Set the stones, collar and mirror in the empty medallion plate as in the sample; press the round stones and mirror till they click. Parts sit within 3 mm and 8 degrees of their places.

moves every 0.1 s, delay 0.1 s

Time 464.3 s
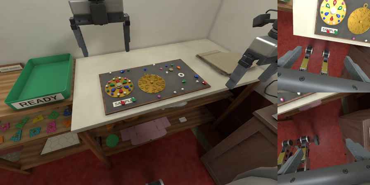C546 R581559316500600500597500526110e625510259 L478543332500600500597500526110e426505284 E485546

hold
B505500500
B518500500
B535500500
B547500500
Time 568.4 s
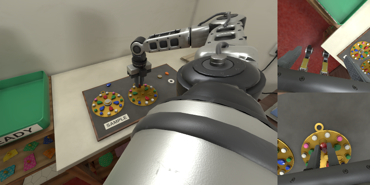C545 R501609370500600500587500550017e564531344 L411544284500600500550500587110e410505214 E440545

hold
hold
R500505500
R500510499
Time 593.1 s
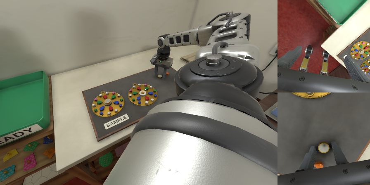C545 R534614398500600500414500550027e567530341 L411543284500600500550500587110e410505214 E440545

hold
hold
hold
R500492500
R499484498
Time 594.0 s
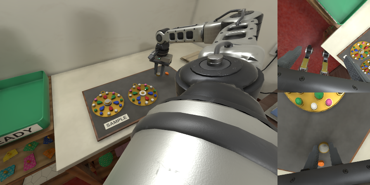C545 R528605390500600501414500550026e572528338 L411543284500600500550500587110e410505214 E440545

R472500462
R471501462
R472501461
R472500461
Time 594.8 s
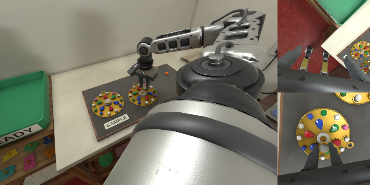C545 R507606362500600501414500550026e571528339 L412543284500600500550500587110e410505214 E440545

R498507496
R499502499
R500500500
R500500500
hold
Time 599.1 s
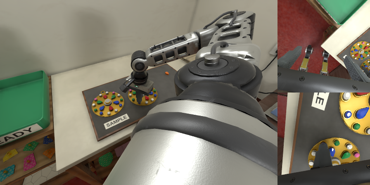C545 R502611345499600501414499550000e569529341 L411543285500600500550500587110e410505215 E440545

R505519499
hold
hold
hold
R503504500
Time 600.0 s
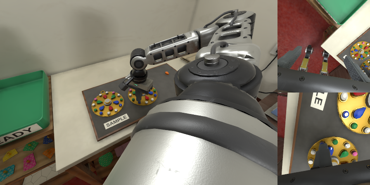C545 R498609347500600500414500550000e564531344 L411543284500600500550500587110e410505215 E440545

R493512505
R503516500
R505519499
R506520499
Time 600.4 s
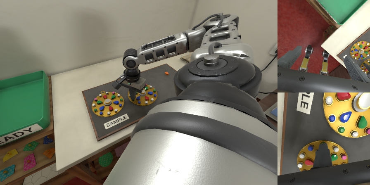C545 R494611350499600501414499550000e562532345 L411543285500600500550500587110e409505215 E440545

hold
hold
hold
R503505499
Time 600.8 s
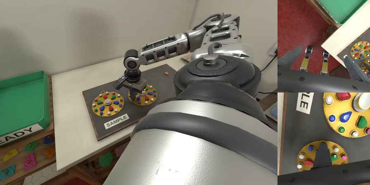C545 R494611350498600501414498550000e562532345 L411543285500600500550500587110e409505215 E440545

R500492502
R492491514
R485495525
R488506520
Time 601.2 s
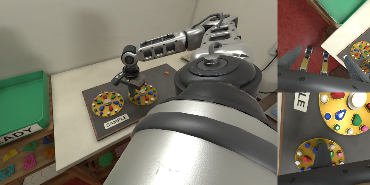C545 R491609355500600500414500550000e559533346 L411543284500600500550500587110e410505215 E440545

R496512508
R503516500
R505520499
R505521499
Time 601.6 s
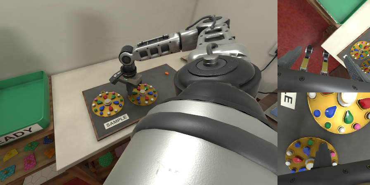C545 R490611357499600501414498550000e558533348 L411543285500600500550500587110e409505215 E440545

R505521499
hold
hold
R503505500
R501493503
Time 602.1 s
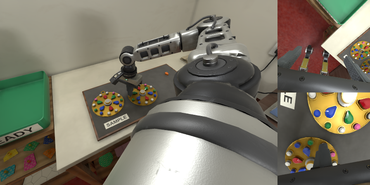C545 R490611357498600501414498550000e558533347 L411543285500600500550500587110e409505215 E440545

R500491517
R499495529
R500505522
R501512509
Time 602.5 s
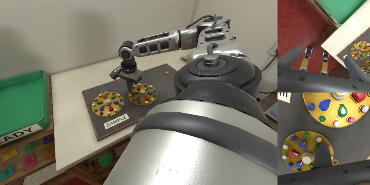C545 R490609365500600500414500550000e557534347 L411543284500600500550500587110e410505214 E440545

R503517500
R505521498
R505522499
hold
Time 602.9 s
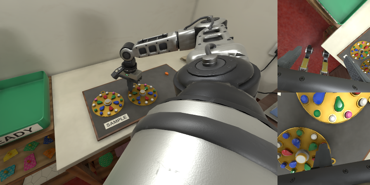C545 R490611366498600501414498550000e556534348 L411543285500600500550500587110e409505215 E440545

hold
hold
R503506499
R503493502
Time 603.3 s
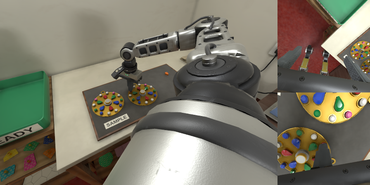C545 R490611366499600500414499550000e557534348 L411543285500600500550500587110e410505215 E440545

R509491514
R513494525
R511505520
R505513508
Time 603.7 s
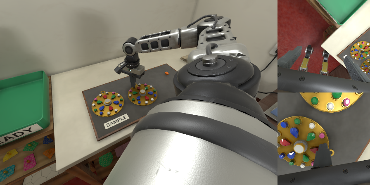C545 R494610373500600500414500550000e558533347 L412543284500600500550500587110e410505214 E440545

R503518499
R505521497
R505523497
hold
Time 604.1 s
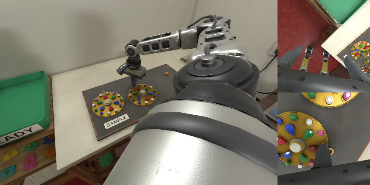C545 R494611374498600502414497550000e558533348 L411543285500600500550500587110e409505215 E440545

hold
hold
R503506498
R504493501
R514491508
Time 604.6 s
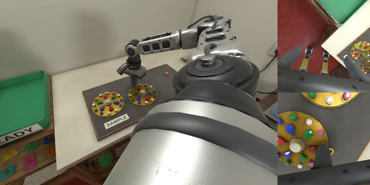C545 R495611373499600500414499550000e559533346 L411543284500600500550500587110e410505214 E440545

R523494514
R520505511
R509512505
R503517499
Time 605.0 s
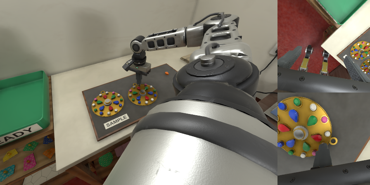C545 R502610377500600500414500550000e562531345 L411543284500600500550500587110e410505214 E440545

R503520497
R504522497
hold
hold
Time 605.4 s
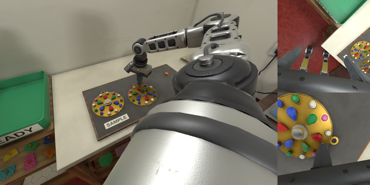C545 R502611378498600502414498551000e562531346 L411543285500600500550500587110e409505215 E440545

hold
R502506498
R504493499
R516491500
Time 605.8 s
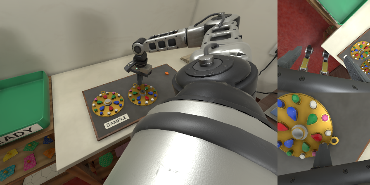C545 R503610377500600500414500550000e563531344 L411543284500600500550500587110e410505214 E440545

R527494500
R523505499
R510513499
R502517498
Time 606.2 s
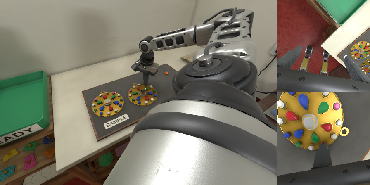C545 R511611377500600500414500550000e567528341 L412543284500600500550500587110e410505214 E440545

R503520497
R503521497
R503522497
hold
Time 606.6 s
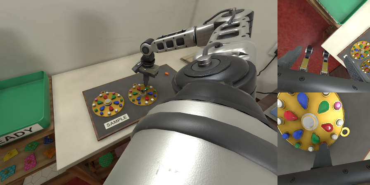C545 R511611378498600502414498551000e568528342 L411543285500600500550500587110e410505215 E440545

hold
R502506498
R503493498
R514491491e513495491
R523494485e520492485
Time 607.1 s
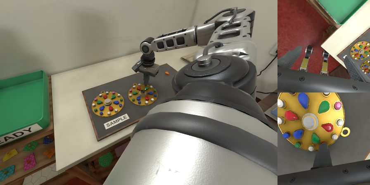C545 R512609376500600500414500550000e570527339 L412543284500600500550501587110e410505214 E440545

R519505488
R508512496
R503516498
R503518498
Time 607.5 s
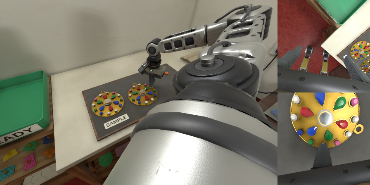C545 R519611373500600500414500550000e574525337 L412543285500600500550500587110e410505215 E440545

R503519498
hold
hold
hold
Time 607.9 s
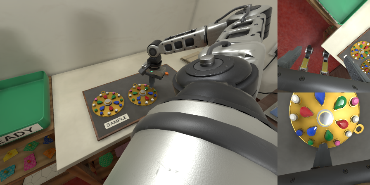C545 R519611374499600501414498550000e574525338 L412543285500600500550500587110e410505215 E440545

R502505499
R502492497
R508491485
R512495475
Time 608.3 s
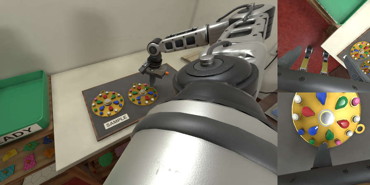C545 R520609370500600500414500550000e576524335 L411543284500600500550500587110e410505214 E440545

R511506480
R505512492
R503516498
R504518498
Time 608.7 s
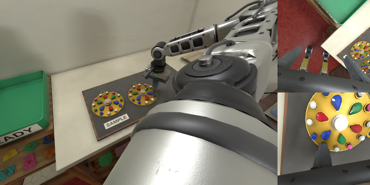C545 R523611366500600501414499550000e578522333 L412543285500600500550500587110e410505215 E440545

R504519498
hold
hold
hold
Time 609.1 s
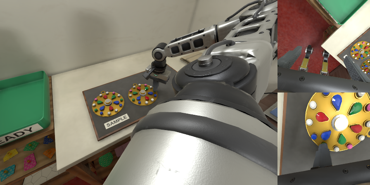C545 R523611366499600502414498550000e578522333 L412543285500600500550500587110e410505215 E440545

R502505499
R501492497
R500491483e508498492
R498495471
R499505477
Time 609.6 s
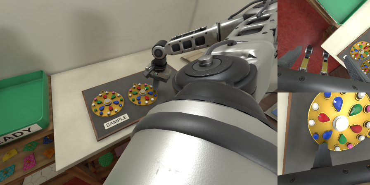C545 R523608360500600500414500550000e580521330 L411543284500600500550500587110e410505214 E440545

R500512491
R502516498
R503517499
R503518499
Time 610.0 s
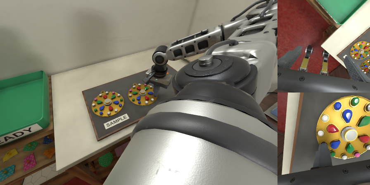C545 R523611357499600501414499550000e580520331 L412543285500600500550500587110e410505215 E440545

hold
hold
hold
hold
hold
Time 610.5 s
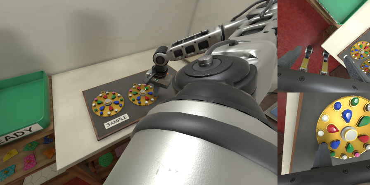C545 R523611357499600501414498550000e580520331 L411543285500600500550500587110e410505215 E440545

hold
R502504499
R499492497
R491491486
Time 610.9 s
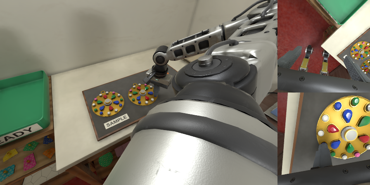C545 R523610355500600500414500550000e581520329 L412543284500600500550501587110e410505214 E440545

R483495475
R487506480
R496512493
R502514499
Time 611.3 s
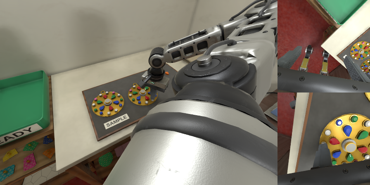C545 R519611349500600500414500550000e579520331 L412543284500600500550500587110e410505214 E440545

R504515499
R504516499
hold
hold
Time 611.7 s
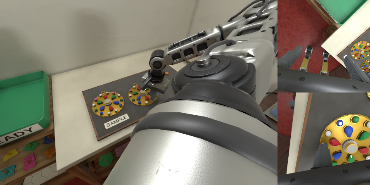C545 R519611349499600501414499550000e579520332 L412543285500600500550500587110e410505215 E440545

hold
R502499500e503504498
R499486502
R489484511
R480491519
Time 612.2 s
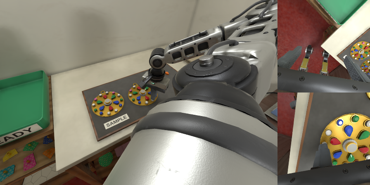C545 R518607349500600500414500550000e580521331 L411543284500600500550500587110e410505214 E440545

R474498526
R474500527
R482502518
R490504510
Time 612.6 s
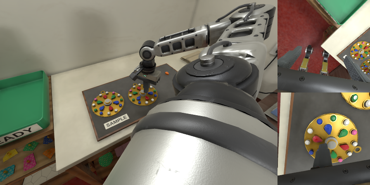C545 R508607359500600500414500550000e571526339 L411543284500600500550500587110e410505214 E440545

R497508504
R500511501
R503515499
R504518498
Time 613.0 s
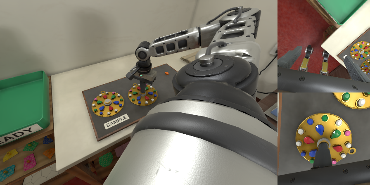C545 R507609361500600500414500550000e570527340 L412543284500600500550500587110e410505214 E440545

R505520498
hold
hold
hold
